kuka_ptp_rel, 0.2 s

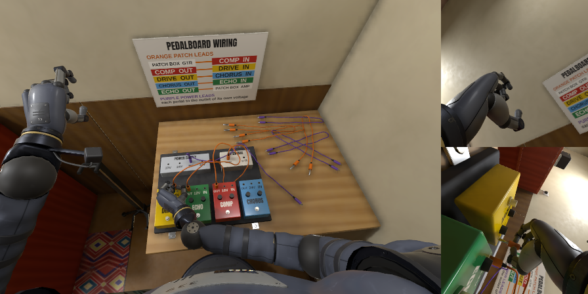R joints 13 6 -76 88 -59 -46 5, 427 123 96, 92 -16 -35, 18 98 1, 2, tips 19 34 106, 19 57 108, 7 45 62, -10 44 55, -22 43 50. L joints -5 42 1 139 -10 -41 49, 522 285 437, 86 0 -51, -51 0 -86, 33, tips 16 -14 110, 15 -80 110, 6 -43 74, -10 -40 66, -21 -39 60. Torso joints 865. Base. Head -6 55. Camera 122 -7 745, 57 -6 -82, -11 -99 0

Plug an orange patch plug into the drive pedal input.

R: PTP_REL {A1 -0.03, A2 0.25, A3 0.05, A4 -0.54, A5 -0.61, A6 0.45, A7 0.92}
R: GRIP(0.0)
L: GRIP(33.0)
